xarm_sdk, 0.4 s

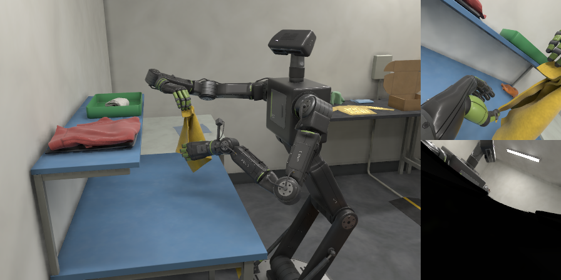R 480 -142 1196, -29 37 -88, -53 70 47, 3, tips 18 41 123, 21 60 125, 4 57 124, -13 54 122, -28 56 109. L 478 -61 1038, 13 -93 -34, -99 -14 0, 29, tips 15 -25 125, 21 -69 125, 4 -69 125, -12 -70 122, -28 -72 109. Base. Camera 719 1440 1574, -20 -93 -31, -98 22 -1
right.set_servo_cartesian([480.0, -142.1, 1195.8, 151.9, -0.3, -142.7])
right.set_gripper_position(23)
right.move_thumb(18.2, 40.8, 122.7)
right.move_index(20.7, 60.1, 125.4)
right.move_middle(4.0, 56.6, 124.0)
right.move_ring(-12.8, 53.8, 121.8)
right.move_little(-27.7, 56.0, 109.4)
left.set_servo_cartesian([478.3, -60.9, 1038.3, -179.6, -70.1, -82.3])
left.set_gripper_position(258)
left.move_thumb(15.1, -24.8, 124.6)
left.move_index(20.8, -68.8, 125.1)
left.move_middle(4.3, -69.1, 125.1)
left.move_ring(-12.1, -69.8, 121.9)
left.move_little(-28.0, -72.1, 108.9)
base.move(0.0, 0.0, 0.0)

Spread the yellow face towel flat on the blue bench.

right.set_servo_cartesian([480.3, -143.2, 1195.7, 151.9, -0.3, -142.7])
right.set_gripper_position(0)
right.move_thumb(16.2, 48.5, 119.8)
right.move_index(21.1, 53.2, 123.0)
right.move_middle(4.0, 55.9, 123.8)
right.move_little(-27.6, 56.0, 109.4)
left.set_servo_cartesian([486.5, -94.3, 1028.9, -179.5, -70.0, -82.3])
left.set_gripper_position(259)
left.move_thumb(15.3, -24.8, 124.7)
left.move_index(20.8, -69.1, 125.2)
left.move_middle(4.3, -69.2, 125.2)
left.move_ring(-12.1, -69.7, 121.9)
left.move_little(-27.9, -71.9, 108.9)
